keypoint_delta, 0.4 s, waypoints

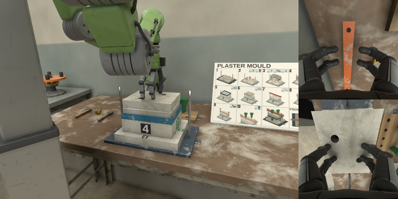R 5 183 695, -1 100 1, 37 0 93, 75, tips 18 -51 147, 18 40 147, -18 40 147, -18 -40 147. L 8 330 1119, 0 100 0, -44 0 -90, 44, tips 18 30 131, 18 -30 131, -18 -30 131, -18 30 131. Base. Camera 371, -1 29 96, 100 4 0

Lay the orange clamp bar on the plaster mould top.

R500500500508500521491500479t500516500i500492500m500491500r500509500 L483503507499500497503500505t500500500i500500500m500500500r500500500 B500500500
